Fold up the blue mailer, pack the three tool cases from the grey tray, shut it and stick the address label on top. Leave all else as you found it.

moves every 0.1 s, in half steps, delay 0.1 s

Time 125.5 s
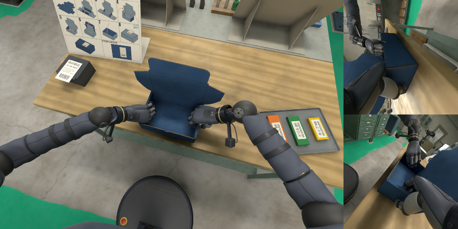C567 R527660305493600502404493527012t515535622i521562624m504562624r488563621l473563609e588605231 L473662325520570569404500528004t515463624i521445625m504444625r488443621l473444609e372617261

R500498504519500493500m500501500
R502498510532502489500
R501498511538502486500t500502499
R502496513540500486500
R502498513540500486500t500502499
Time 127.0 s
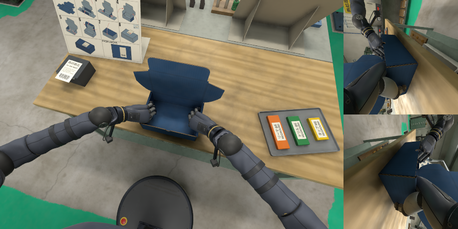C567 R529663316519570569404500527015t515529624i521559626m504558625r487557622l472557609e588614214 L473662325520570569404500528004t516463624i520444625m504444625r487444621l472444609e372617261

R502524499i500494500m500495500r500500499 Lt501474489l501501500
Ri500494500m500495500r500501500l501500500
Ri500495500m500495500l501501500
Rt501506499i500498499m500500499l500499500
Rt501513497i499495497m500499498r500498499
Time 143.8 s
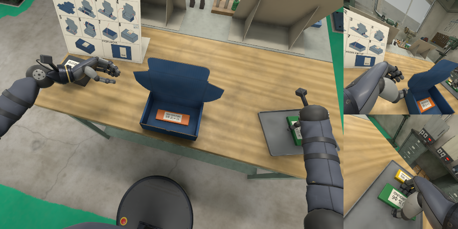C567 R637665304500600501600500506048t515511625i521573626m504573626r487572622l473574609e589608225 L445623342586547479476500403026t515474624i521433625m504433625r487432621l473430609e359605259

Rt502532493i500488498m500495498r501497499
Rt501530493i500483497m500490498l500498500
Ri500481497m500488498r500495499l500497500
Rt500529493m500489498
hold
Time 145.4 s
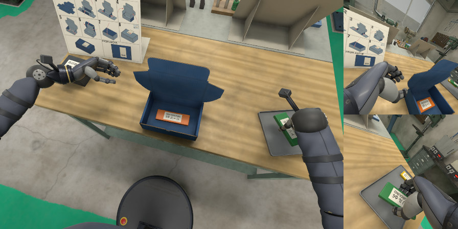C567 R610646300501600501592499539044t516516624i521576626m504575625r487575622l472572609e596605210 L445623342586547479476500403026t515474624i521433625m504433625r487432621l473430609e359605259

R385480482499458503500
R387480481500460500500
R386480483498460501500
R386482488499462503500e494506510
R385488501499466503500e484516527
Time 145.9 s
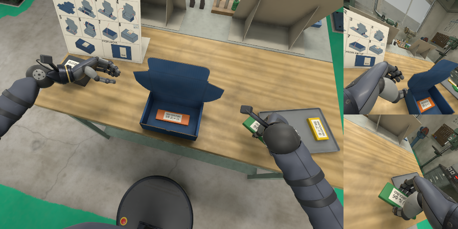C567 R575640295500600501568499573044t515516624i521575626m504575625r487575622l472572609e595607206 L445623342586547479476500403026t515474624i521433625m504433625r487432621l473430609e359605259

R387494514500472500500e469528546
R388500525500476500500e458534560
R389502533500480500500e450534568
R388502535499480503500
R388502535499480503500
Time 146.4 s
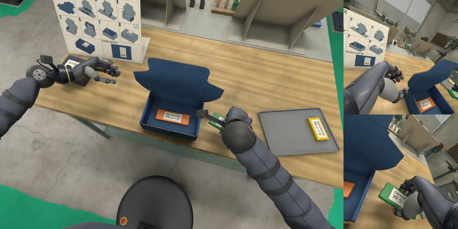C567 R547640301500600501551499586044t515516624i521575626m504575625r487575622l472572609e587614218 L445623342586547479476500403026t515474624i521433625m504433625r487432621l473430609e359605259

R387504534500480500500
R389504533502480499500
R390502534501480502500e435508560
R390502534501480502500e433502560
R390502534500480500500e429500556
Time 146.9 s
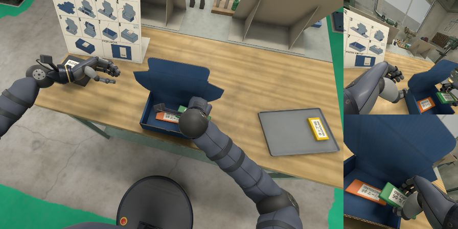C567 R516641311499600500534500594044t515516624i521575626m504575625r487575622l472572609e568619236 L445623342586547479476500403026t515474624i521433625m504433625r487432621l473430609e359605259

R397504531500482500500e430498549
R435500517e458498529
R480498505501496502500
hold
hold
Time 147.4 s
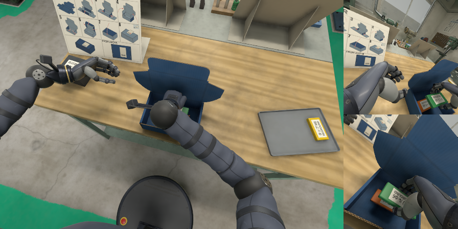C567 R498642317500600500523500597044t515516624i521575626m504575625r487575622l472572609e555619247 L445623342586547479476500403026t515474624i521433625m504433625r487432621l473430609e359605259

Rt502530492i500484497m500491498
hold
R499518503
R502550510
R504566509
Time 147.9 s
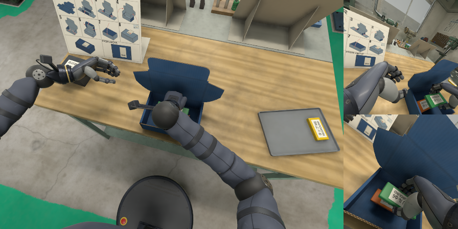C567 R498645317499600500523500597044t515516624i522576626m504576626r487575622l472572609e555620246 L445623342586547479476500403026t515474624i521433625m504433625r487432621l473430609e359605259

R504562505
R501552502502500499500
R500540500
R499526498t500516498i500492499m500495499r500498499
R500510500t499500500i500499500m500499500r500499500
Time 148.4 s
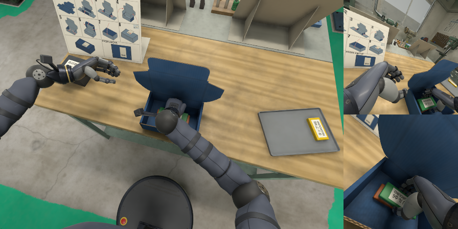C567 R499660318500600500523500597044t516516624i522576626m504576626r487575622l472572609e554624241 L445623342586547479476500403026t515474624i521433625m504433625r487432621l473430609e359605259

Rt500498500i500501500m500501500r500501500l500502500
Rt500498500i500503500m500503500r500503500l500503500
Rt500498500i500504500m500504500r500505500l500505500
Rt500494500i500508500m500508500r500508500l500512500
Rt500493500i500507500m500507500r500508500l500513500
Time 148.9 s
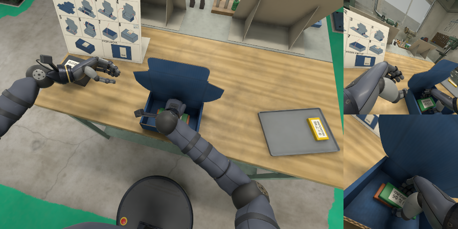C567 R499661318500600501523499597052t515513625i522579626m504579626r487579622l473576610e554624241 L445623342586547479476500403026t515474624i521433625m504433625r487432621l473430609e359605259

R502500499t500496500
Ri499502500
hold
hold
hold
R497462499m500501500r500501500l500501500e503486516
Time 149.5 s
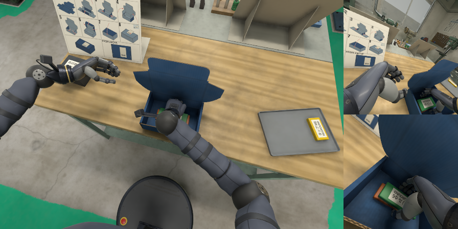C567 R499661318500600501523499597063t515507625i521586626m504585626r487586622l473588609e554624241 L445623342586547479476500403026t515474624i521433625m504433625r487432621l473430609e359605259

R496426497500502500500
R506418493502506499500
R522430485504510498500
R552450475506520495500
R581470466510532493500e541500474
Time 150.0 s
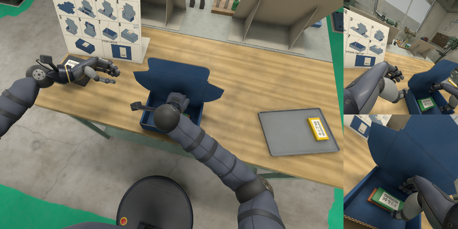C567 R504642315502600504532496595064t515507625i521586626m504586626r487587622l473589609e558621243 L445623342586547479476500403026t515474624i521433625m504433625r487432621l473430609e359605259

R599482457514540493500e551504458
R609488455515544490500e551506449
R614494459514542491500e552502446
R615498467511538495500e553496448
R618504482505534497500e554490450
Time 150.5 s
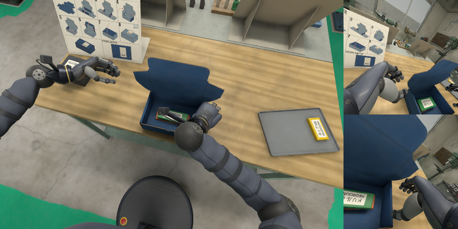C567 R531639305511598514562482576064t515507625i521586626m504586626r487587622l473589609e569621233 L445623342586547479476500403026t515474624i521433625m504433625r487432621l473430609e359605259

R619510494500528500500e551482454
R620512501497524504500e550478456
R621512502497522504500e549476459
R622510504498520505500
R622512504498520505500
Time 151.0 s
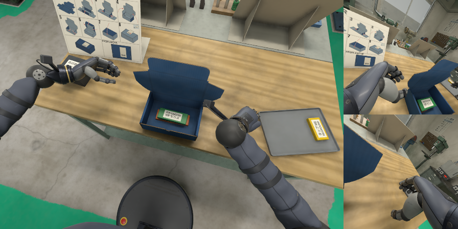C567 R568642304511599511581485557064t515507625i521586626m504586626r487587622l473589609e586615218 L445623342586547479476500403026t515474624i521433625m504433625r487432621l473430609e359605259

R622512504497520504500
R622512504497522504500e528474480
R622512504498522505500e524474486
R622510504498522505500e521478492
R621512502498520505500e515480499
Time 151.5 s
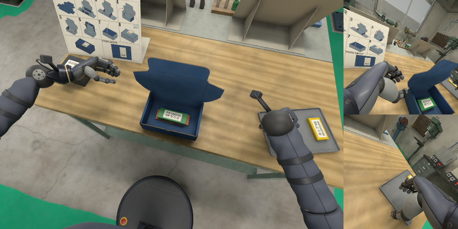C567 R602646305507600506591491540064t515507625i521586626m504586626r487587622l473589609e593608213 L445623342586547479476500403026t515474624i521433625m504433625r487432621l473430609e359605259

R621512502497520504500e511482508
R622512504497522504500e507482519
R622512504499522503500
R620512505499520503500
R617512504497520504500
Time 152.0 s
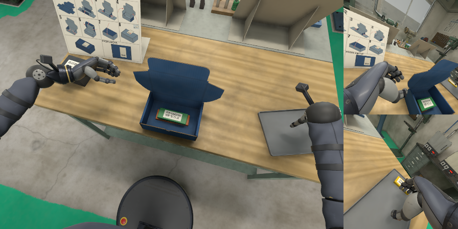C567 R636649305503600502598496521064t515508625i521586626m504586626r487587622l473589609e594603219 L445623342586547479476500403026t515474624i521433625m504433625r487432621l473430609e359605259

R608510504497518504500
R596508506499516503500
R575506504498514501500
R537504503
hold
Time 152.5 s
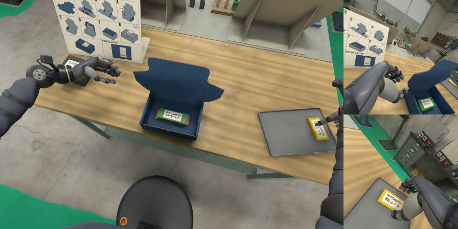C567 R658652306499600500600501507064t515508625i521586626m504586626r487587622l473589609e592596233 L445623342586547479476500403026t515474624i521433625m504433625r487432621l473430609e359605259

hold
hold
R500522500
R500542500500502500500
R498546501
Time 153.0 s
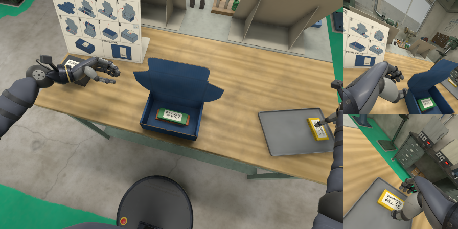C567 R658656306500600500600500507064t515508625i521586626m504586626r487587622l473589609e590597236 L445623342586547479476500403026t515474624i521433625m504433625r487432621l473430609e359605259

R500538500
R500534500
R500528500
R498516501
hold
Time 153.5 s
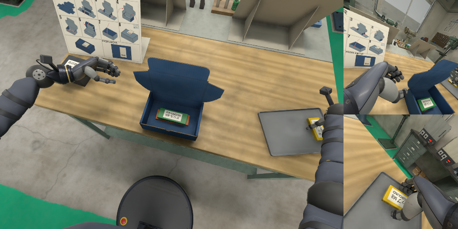C567 R658665306500600500600500507064t515508625i521586626m504586626r487587622l473589609e587597240 L445623342586547479476500403026t515474624i521433625m504433625r487432621l473430609e359605259

hold
Rt500503500i500498500m500496500r500496500l500498500
Rt500511500i500490500m500488500r500488500l500490500
Rt500511500m500488500r500488500l500490500
Rt500511500i500489500m500487500r500488500l500491499
Rt500499499i500498499m500499499r500499500l500494500
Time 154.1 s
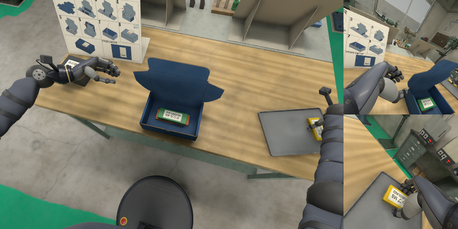C567 R658665306500600500600500507048t515515625i521578626m504577626r487577622l473580610e587597240 L445623342586547479476500403026t515474624i521433625m504433625r487432621l473430609e359605259

Rt500511498i500495498m500498498r501498499
Rt501524495i500491498m501496498r501497499
Rt501531492i500486497m501493498
Rt501529493
Rt501530493i500483497m500490498l500497500
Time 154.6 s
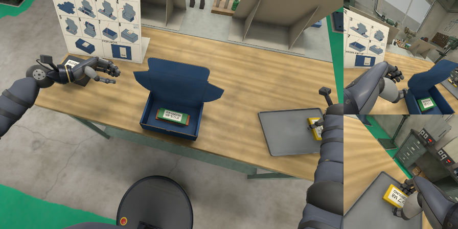C567 R658665306500600500600500506045t516517624i521576625m504576625r488576622l473574610e587597240 L445623342586547479476500403026t515474624i521433625m504433625r487432621l473430609e359605259

hold
hold
hold
R500472500
R500446500
R492440497500498500500
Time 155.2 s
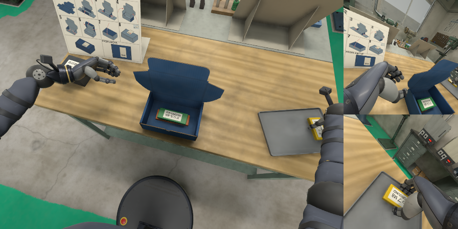C567 R658661306500600500600500506044t516517624i521576625m504576625r488576622l473571610e589597237 L445623342586547479476500403026t515474624i521433625m504433625r487432621l473430609e359605259

R477446493500494500500
R448456489500484500500e529514431
R422468484501476502500e530518415
R401478478501470502500e525516413
R390480479500466500500
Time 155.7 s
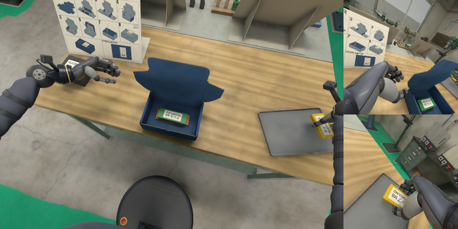C567 R648650304501600501598499517044t516517624i521576625m504576625r488576622l473571610e595600222 L445623342586547479476500403026t515474624i521433625m504433625r487432621l473430609e359605259

R388480478498464501500
R388482478499466503500
R388482478499466503500
R388482478499466503500
R388482478499464503500
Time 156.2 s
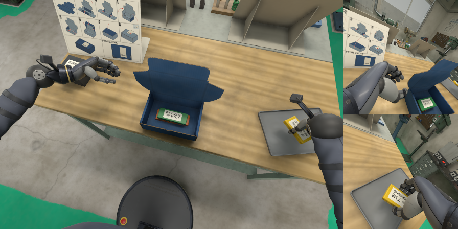C567 R617644298501600501588499548044t516517624i521576625m504576625r488576622l473571610e599602204 L445623342586547479476500403026t515474624i521433625m504433625r487432621l473430609e359605259

R388482478499464503500e509490476
R387484481499466503500t500530493e505494487
R389486486501468502500
R388490498501472502500
R388494511498476501500
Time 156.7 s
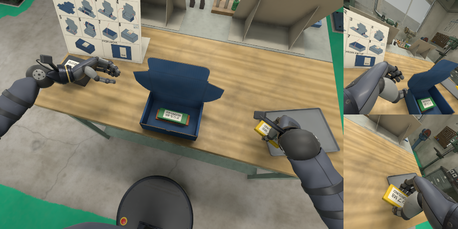C567 R583640292500600501566499575044t516517624i521576625m504576625r488576622l473571610e599603200 L445623342586547479476500403026t515474624i521433625m504433625r487432621l473430609e359605259

R390500526498480501500
R389502533500482500500
R389502533501482502500e453538569
R389502533501482502500e451532570
R391504532500484500500e444530569
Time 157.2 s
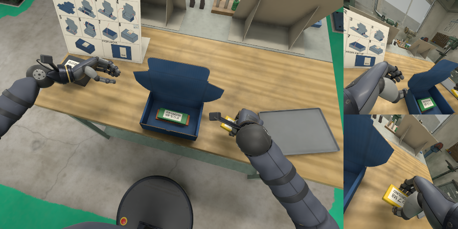C567 R552640300500600501550500586044t516516625i521576625m504576625r488576622l473571610e586614218 L445623342586547479476500403026t515474624i521433625m504433625r487432621l473430609e359605259

R391504532500484500500e439526567
R389502533501482502500e436520566
R392502534500482500500e433516565
R391502532500484500500e430512562
R391502532501484502500e430506558
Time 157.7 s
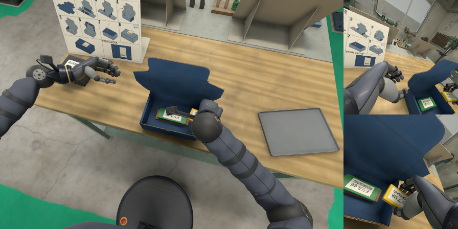C567 R522641309500600500535500593044t516516625i521576625m504576625r488576622l473571610e568620237 L445623342586547479476500403026t515474624i521433625m504433625r487432621l473430609e359605259

R391502532501484502500e428502554
R399502530500484500500
R438500518500490500500
R480498505
hold
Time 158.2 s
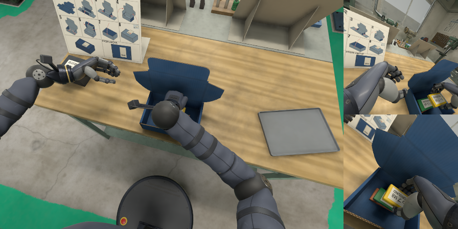C567 R498642317500600500524500597044t516516625i521576625m504576625r488576622l473571610e554620247 L445623342586547479476500403026t515474624i521433625m504433625r487432621l473430609e359605259

hold
hold
R500500500
R502500499
hold
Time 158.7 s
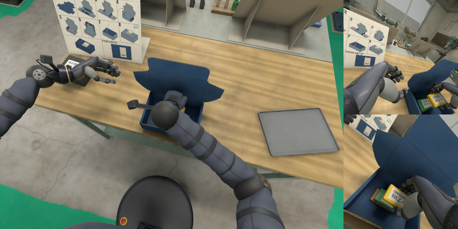C567 R498642316500600500524500597044t516516625i521576625m504576625r488576622l473571610e554620246 L445623342586547479476500403026t515474624i521433625m504433625r487432621l473430609e359605259

hold
hold
hold
R501526506
R502550513
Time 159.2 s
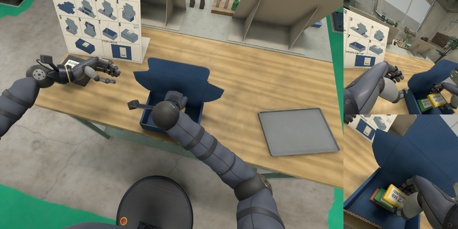C567 R499642316500600500524500597044t516516625i521576625m504576625r488576622l473571610e555620246 L445623342586547479476500403026t515474624i521433625m504433625r487432621l473430609e359605259

R502554510
R502544504
R502534499
R499528498t499523495i499488498m501493498
R499516498t500508499i500496500m500497500r500499500
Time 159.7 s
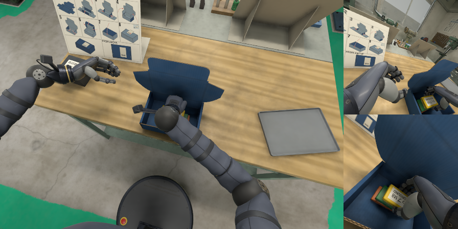C567 R499656318500600500524500597044t516516625i521576625m504576625r488576622l473571610e554623242 L445623342586547479476500403026t515474624i521433625m504433625r487432621l473430609e359605259

Rt500499500i500501500m500501500r500501500l500501500
Rt500498500i500502500m500502500r500502500l500503500
Rt500497500i500503500m500503500r500504500l500504500
Rt500497500i500504500m500504500r500505500l500505500
Rt500492500i500508500m500508500r500508500l500511500
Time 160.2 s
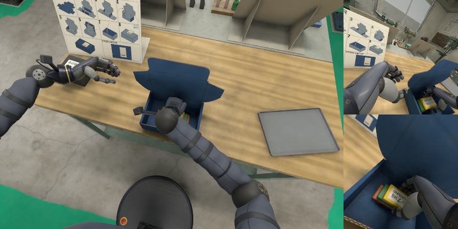C567 R499657318500600500524500597051t516513625i521579626m504578626r488579622l473574610e554624242 L445623342586547479476500403026t515474624i521433625m504433625r487432621l473430609e359605259

Rt499494500i500506500l500510500
Rt499497500l500507500
Rl500504500
Rl500503500
hold
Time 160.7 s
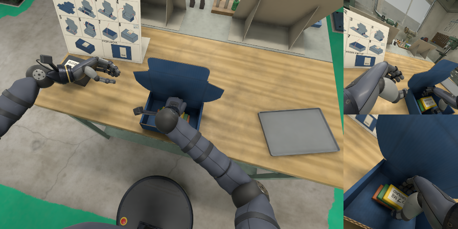C567 R499657318500600500524500597063t515507625i521585626m504586626r488586622l473588610e554624242 L445623342586547479476500403026t515474624i521433625m504433625r487432621l473430609e359605259

Rl500501499
Rl499502499
hold
R500494500t500503500i500496500m500496500r500496500l499500499
R500460500t500511500i500489500m500488500r500488500l499493499e507486514
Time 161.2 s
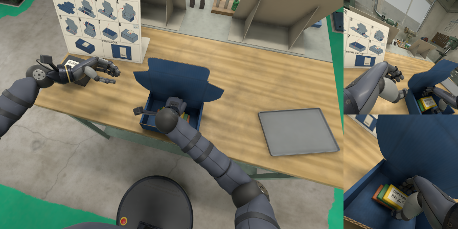C567 R499657318500600500524500597063t515508625i521585626m504586626r488586622l473586610e554624242 L445623342586547479476500403026t515474624i521433625m504433625r487432621l473430609e359605259

R499422498502500499500i500489500m500488500e508476525
R500400500508500498500t500511500i500488500m500488500r500488500l500495498e505474529
R501392502514500496500t500510500i500494500m500494500r500494500l500492499e504472531
R501386506520500495500t500505500i500494500m500494500r500495500l500495500
R502380510526500494500t500504500r500497500l500495500
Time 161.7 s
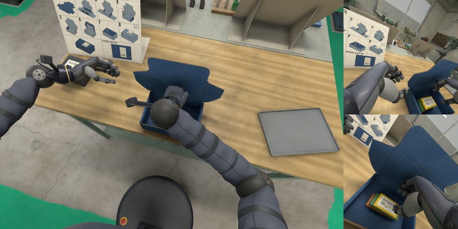C567 R499633319502600508524491597033t515523625i521570626m504570626r488570622l473575609e555618248 L445623342586547479476500403026t515474624i521433625m504433625r487432621l473430609e359605259

R503378512530500493500t500502499m500498499l500496500
R502382514530498493500t500508498i500496499m500498499e503454539
R507394523526498494500t500502500i500499500m500500499e506452537
R513408536523496493500m500500501e509456529
R519426553520492495500i500502500m500501501e514462520
